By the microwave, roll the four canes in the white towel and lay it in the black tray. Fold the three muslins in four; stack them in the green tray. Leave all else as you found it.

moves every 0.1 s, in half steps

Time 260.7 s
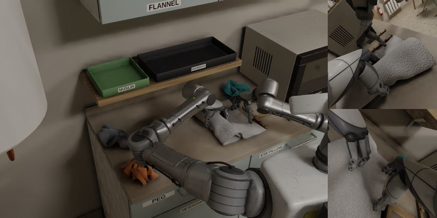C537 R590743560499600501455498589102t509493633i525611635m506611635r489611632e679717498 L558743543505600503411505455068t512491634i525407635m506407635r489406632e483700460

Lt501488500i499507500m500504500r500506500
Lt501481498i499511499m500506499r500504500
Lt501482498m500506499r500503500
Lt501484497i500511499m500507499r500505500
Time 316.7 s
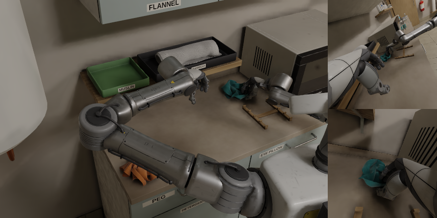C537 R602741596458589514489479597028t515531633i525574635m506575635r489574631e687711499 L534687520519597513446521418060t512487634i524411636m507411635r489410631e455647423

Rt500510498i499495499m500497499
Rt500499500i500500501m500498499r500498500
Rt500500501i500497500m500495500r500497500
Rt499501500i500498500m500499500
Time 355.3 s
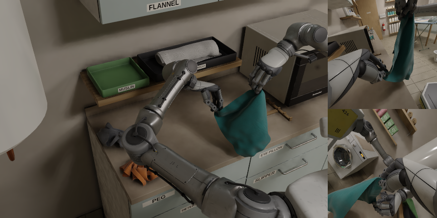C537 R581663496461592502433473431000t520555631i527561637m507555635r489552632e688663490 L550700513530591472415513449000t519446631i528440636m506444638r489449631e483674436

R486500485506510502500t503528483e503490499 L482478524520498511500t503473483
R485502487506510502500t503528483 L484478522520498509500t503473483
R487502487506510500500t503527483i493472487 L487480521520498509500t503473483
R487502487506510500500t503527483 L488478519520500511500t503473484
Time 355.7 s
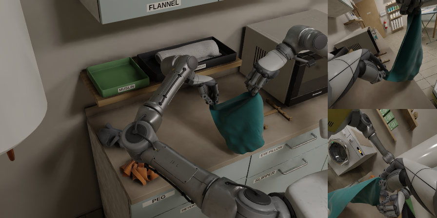C537 R578664493461592508429476434000t520555631i527561637m507555635r489552632e689661489 L546696519525596485415514450000t520446630i528440636m506444638r489449631e482672436

R487504487506508500500t503527483 L490478518518500510500t503473484e504482501
R487504487504508499500t503527483 L493480515518498510500t503473484
R487506487504510499500t503527483 L494480513518498510500t503473484
R487508487504510499500t503527483 L494478511518498510500t503473484
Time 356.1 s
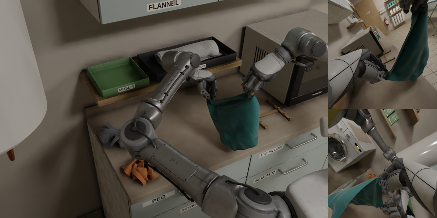C537 R575665492462592513425478438000t520555631i527561637m507555635r489552632e689659489 L544693523518598496414514451000t520445631i528440636m506444638r489449631e482668435

R485510487506510500500t503527483 L496474511520498511500t503473483
R485514487506510500500t503527483 L498472512520500511500t503473483
R483516486506512500500t503527483 L499472510520500511500t503473483
R483518486506512500500t503527483 L499472510520500511500t503473484
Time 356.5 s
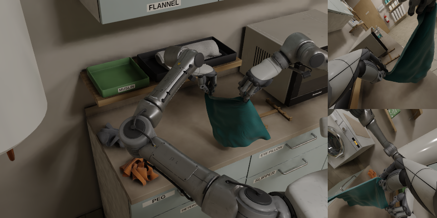C537 R572667490464591520420481443000t520555631i526562637m507555635r489552632e689658489 L542688526511599509413514452000t520445630i528440636m506444638r489449631e481666434

R483518486506510500500t503527483 L499472510520498511500t503473484
R485518489504510499500t503527483 L499474510520498511500t503473484
R485520489504510499500t503527483 L499474508518500510500t503473484
R485518487504510499500t503527483 L499476508516500509500t503473483
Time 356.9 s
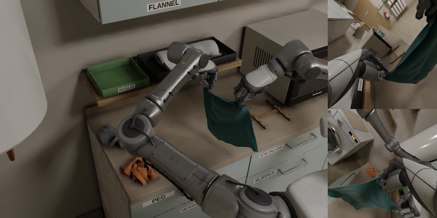C537 R568672488467591526415484449000t520555630i526562637m507555635r489552632e687658489 L541682530503597524412514454000t520445631i528439636m506444638r489449631e481663433

R489516488504508499500t503527483 L500476506517500507500t503473483
R491514489504508499500t503527483 L501480504515500507500t503473483
R490514491504506501500t503527483 L501484504511500506500t503473484
R492510491502504501500t503527483 L503488503509500505500t503473484
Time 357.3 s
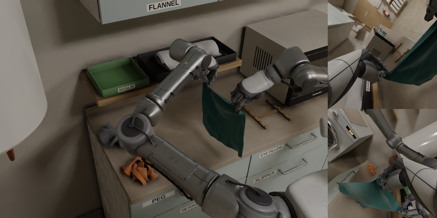C537 R565676486469590531412486454000t520555630i526562637m507555635r489552632e685659490 L541678532498594534412514455000t520445630i528439636m506445637r489449631e480662433

R497506495502504501500t503527483 L501492503t503473484
R499502496t503527483 L500494500504500501500t503473484
Rt503527483 Lt503473483
Rt503527483 Lt503473483
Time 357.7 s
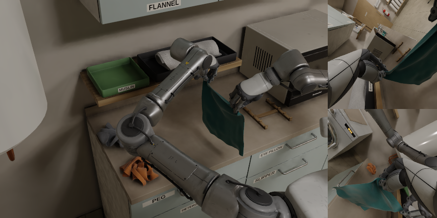C537 R565677486469590532412486455000t520555630i526562637m507555634r489552632e685659490 L541677532497593536412514456000t520445631i528439636m506445638r489449631e480662433

Rt503527483 Lt503473483
Rt503527483 Lt503473483
Rt503527483 L503498499t503473483
Rt503527484 Lt503473483e502494501
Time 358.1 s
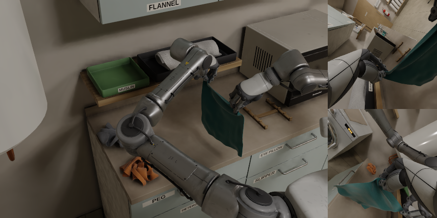C537 R565677486469590532412486455000t520555630i526562637m507554634r489552632e685659490 L541677532497593536412514456000t520445630i528439636m506445637r489449631e480662433

Rt503527484 Lt503473483
Rt503527484 Lt503473483
Rt503527484 Lt503473483
Rt503527484 Lt503473483
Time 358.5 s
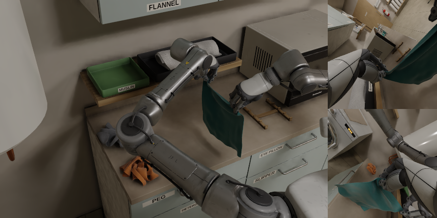C537 R565677486469590532412486455000t520556630i526563638m507554634r489552632e685659490 L541677532497593536412514456000t520445630i528439636m506445637r489449631e480661432

Rt503526484 Lt503473483
Rt503526484i493470486 Lt503473483
Rt503526484 Lt503473483
Rt503526484 Lt503473483
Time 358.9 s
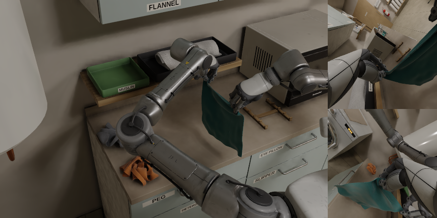C537 R565677486469590532412486455000t520556630i527562638m507554634r489552632e685659490 L541677532497593536412514456000t520445630i528439636m506445637r489449631e480661432

Rt503526483 Lt503473483
Rt503526483 Lt503473483
Rt503526483 Lt503473483
Rt503527484 Lt503473483
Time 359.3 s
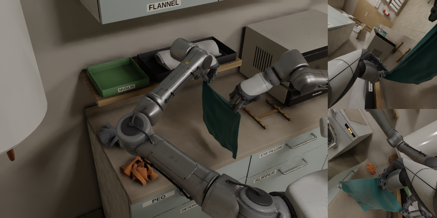C537 R565677486469590532412486455000t520556630i527562637m507554634r489552632e685659490 L541677532497593536412514456000t520445630i528439636m506445637r489449631e480661432

Rt503527484 Lt503473483
Rt503527484 Lt503473483
Rt503527483 Lt503473483
Rt503526483 Lt503473483
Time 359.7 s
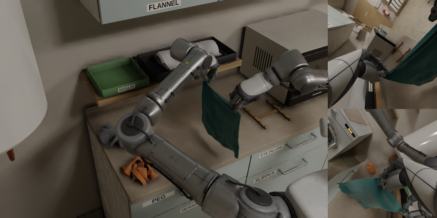C537 R565677486469590532412486455000t520556630i527562638m507554634r489552632e685659490 L541677532497593536412514456000t520445630i528439636m506445637r489449631e480661432

Rt503526484 Lt503473483
Rt503526484 Lt503473483
Rt503526484 Lt503473483
Rt503526484 Lt503473483
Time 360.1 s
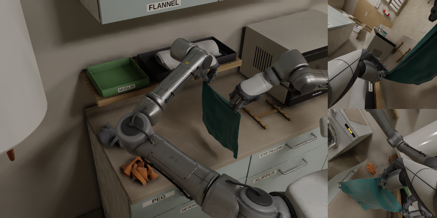C537 R565677486469590532412486455000t520556630i527562638m507554634r489552632e685659490 L541677532497593536412514456000t520445630i528439636m506445637r489449631e480661432

Rt503526484 Lt503473483
Rt503526483 Lt503473483
Rt503527483 Lt503473483
Rt503527483 Lt503473483
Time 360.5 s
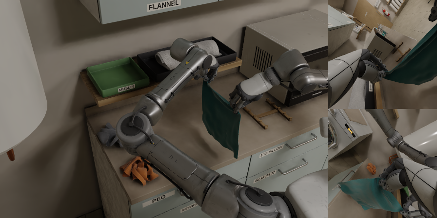C537 R565677486469590532412486455000t520556630i527562637m507554634r489552632e685659490 L541677532497593536412514456000t520445630i528439636m506445637r489449631e480661432

Rt503527483 Lt503473483
Rt503527483 Lt503473483
Rt503527483 Lt503473483
Rt503527483 Lt503473483
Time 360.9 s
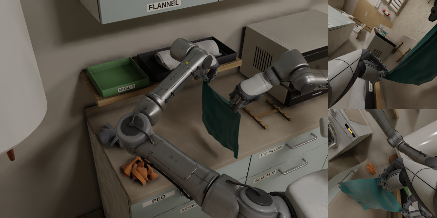C537 R565677486469590532412486455000t520556630i527562638m507554634r489552632e685659490 L541677532497593536412514456000t520445630i528439636m506445637r489449631e480661432

Rt503527483 Lt503473483
Rt503527483 Lt503473483
Rt503527483 Lt503473483
Rt503527484 Lt503473483
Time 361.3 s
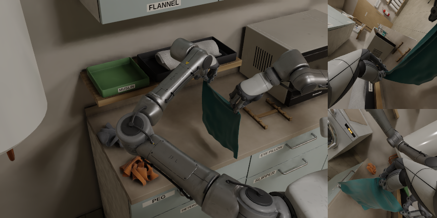C537 R565677486469590532412486455000t520556630i527562638m507554634r489552632e685659490 L541677532497593536412514456000t520445630i528439636m506445637r489449631e480661432

Rt503527484 Lt503473483
Rt503527483 Lt503473483
Rt503527483 Lt503473483
R503502497t503527483 L502500501t503473483
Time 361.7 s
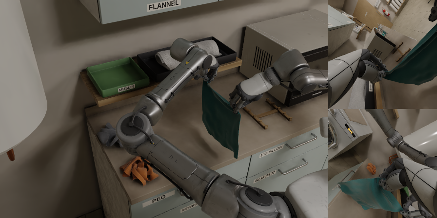C537 R565677486469590532412486455000t520556630i527562638m507554634r489552632e685659490 L541677532497593536412514456000t520445630i528439636m506445637r489449631e480661432

R503508499502500501500t503527483 L501502503499498502500t503473483
R504518501505500504500t503527483 L503508505499498504500t503473483
R508526502508502507500t503527483 L504512508498500506500t503473483
R510534503508502507500t503526483e520532498 L506518513498500508500t503473483
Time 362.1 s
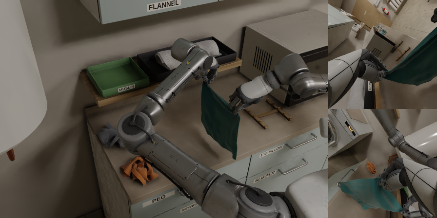C537 R565679487468588534412485455000t520556630i527562638m507554634r489552632e686663490 L541678533495593535412513455000t520445630i528439636m506445637r489449631e481661434

R511540504510502507500t503526484e522536497 L508520513498500508500t503473484
R513542504510502507500t503526484 L508522513498500508500t503473484
R513538504508502509500t503526484 L509522511498500508500t503473484
R515532505506502508500t503526484 L513520511500500506500t503473484
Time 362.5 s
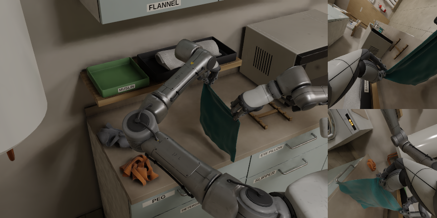C537 R567688489463583541412483455000t520556630i527562638m507554634r489552632e691670489 L542683536490594533411507455000t520445631i528439636m506445637r489449631e484662437

R520528504504502506500t503526484 L517518512500500506500t503473483
R525526506503502503500t503526484 L523518514t503473483
R529524509503500505500t503526484 L529518515499500504500t503473483
R534520511503500505500t503526484 L531520516499500504500t503473483
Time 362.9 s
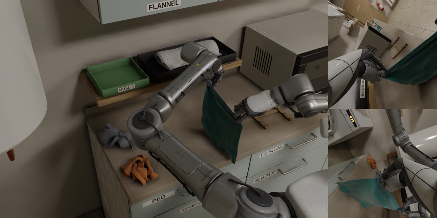C537 R571694491460581544412481456000t520556630i527562638m507554634r489552632e697677487 L547687539488594532411504455000t520445631i528439636m506445637r489449631e488663441

R538520512503500505500t503526484 L534520517501500504500t503473483
R538520512t503526484 L534518517501500504500t503473483
R536520512t503526484 L535518515501500504500t503473483
R534520511500502500500t503526484 L533520515499500504500t503473483
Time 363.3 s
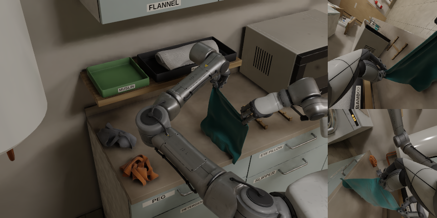C537 R578698495458579545413480455000t520556630i527562638m507554634r489552632e705680484 L554692543485594531411501455000t520445631i528439636m506445637r489449631e493664445

R532522510t503526484 L529522515499500504500t503473483
R530522510500500500500t503526484 L529522514501500504500t503473483
R530522510t503526484 L527520513501500504500t503473483
R529522509t503526484 L527520513501500504500t503473483
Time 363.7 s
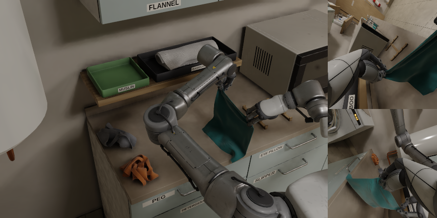C537 R584702498458579545413479455000t520556630i527562638m507554634r489552632e712681480 L560696546483594529411498455000t520445631i528439636m506445637r489449631e499666449

R529522509t503526484 L527520513499500504500t503473483
R529522509t503526484 L527522513499500504500t503473483
R527520509t503526484 L525520512t503473483
R525522506t503526484 L522520511501500503500t503473483
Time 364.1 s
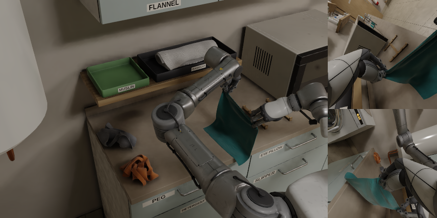C537 R590707501458579545413479455000t520556630i527562638m507554634r489552632e717682477 L565701549481594528411495455000t520445631i528439636m506445637r489449631e504667453

R523524505t503526484 L522522509t503473483
R523526507t503526484 L520524511t503474483e524508512
R523526507501500498500t503526484 L522526511t503473483
R523528507t503526484 L520526511t503474484
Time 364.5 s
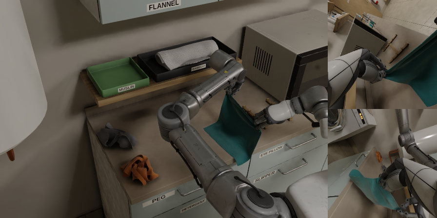C537 R594712503458579545413480455000t520556630i527562638m507554634r489552632e721683474 L570706551481594528411495455000t520445630i528439636m506445637r489449631e508669455

R523526505501500496500t503526484 L520526511t503473484
R522524505t503526484 L517524507t503473484
R518522504501502496500t503526484 L515520507t503473484
R512518502t503526484 L511516506t503473483
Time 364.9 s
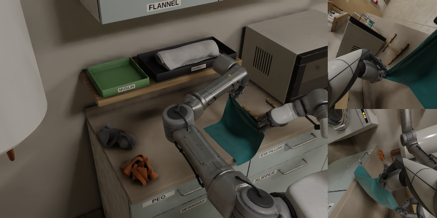C537 R599718505460579546412482455000t520556630i527562638m507554634r489552632e724684472 L574711553481594528411495455000t520445631i528439636m506445637r489449631e512672457

R509512499t503526484 L507510504t503473483
R505506497t503526484 L502506501t503473483
Rt503526484 Lt503473483
Rt503526484 Lt503473483
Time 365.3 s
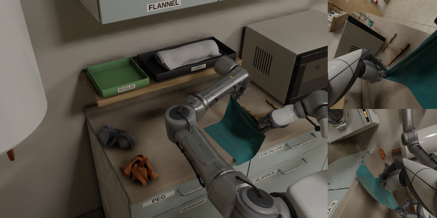C537 R600719506460579546412482456000t520556630i527562638m507554634r489552632e725684472 L576713554481594528411495455000t520445631i528439636m506445637r489449631e513673458

R501500496t503526484 Lt503473483
Rt503526484 Lt503473483
Rt503526484 Lt503473483
Rt503526484 Lt503473483
Rt503526484 Lt503473483
R498500493501500498500t503526484 Lt503473483
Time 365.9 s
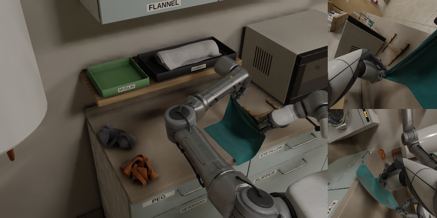C537 R600720506461579546412482456000t520556630i527562638m507554634r489552632e725684472 L576713554481594528411495455000t520445631i528439636m506445637r489449631e513673458

R498500493501500496500t503526484 L493500496503500499500t503473483
R494502492502500494500t503526484 L487504494503500497500t503473483
R492504491502500494500t503526484 L484506491504498495500t503473483
R488506490504500493500t503526484 L480506489504500495500t503473483
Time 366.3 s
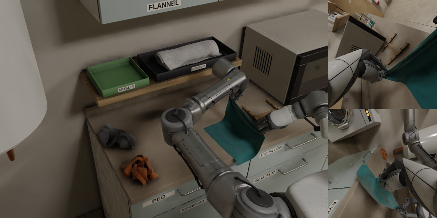C537 R599720506463580547412485455000t520556630i527562638m507554634r489552632e723684473 L574714553482594529411498455000t520445631i528439636m506445637r489449631e511675456

R487506487505500491500t503526484 L479508487504500493500t503473483
R487508487506500489500t503526484 L477510486505500491500t503473483
R487508489506500489500t503526484 L476512488505500491500t503473483
R485510489506500489500t503526484 L476512488505500491500t503473483
